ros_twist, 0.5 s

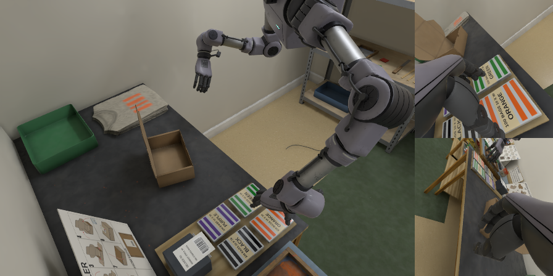R 346 -174 172, 33 12 -94, -10 99 10, 26, tips 15 26 124, 22 67 125, 5 67 125, -13 67 122, -32 68 109. L 179 494 101, 0 0 -100, -51 86 0, 96, tips 15 13 122, 26 -105 124, 5 -108 124, -16 -109 121, -39 -101 104. Base. Camera 420 986 978, -5 -71 -70, -99 12 -6

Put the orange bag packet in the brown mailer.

right_twist: {linear: {x: 0.000, y: 0.000, z: 0.000}, angular: {x: 0.00, y: 0.00, z: 0.00}}
right_gripper: {position: 0.026}
right_thumb: {thumb_x: 0.000, thumb_y: 0.000, thumb_z: 0.000}
right_index: {index_x: 0.000, index_y: 0.000, index_z: 0.000}
right_middle: {middle_x: 0.000, middle_y: 0.000, middle_z: 0.000}
right_ring: {ring_x: 0.000, ring_y: 0.000, ring_z: 0.000}
right_little: {little_x: 0.000, little_y: 0.000, little_z: 0.000}
left_twist: {linear: {x: -0.005, y: 0.001, z: -0.090}, angular: {x: 0.00, y: 0.00, z: 0.00}}
left_gripper: {position: 0.096}
left_thumb: {thumb_x: 0.000, thumb_y: 0.000, thumb_z: 0.000}
left_index: {index_x: 0.000, index_y: 0.000, index_z: 0.000}
left_middle: {middle_x: 0.000, middle_y: 0.000, middle_z: 0.000}
left_ring: {ring_x: 0.000, ring_y: 0.000, ring_z: 0.000}
left_little: {little_x: 0.000, little_y: 0.000, little_z: 0.000}
cmd_vel: {linear: {x: 0.000, y: 0.000}, angular: {z: 0.000}}
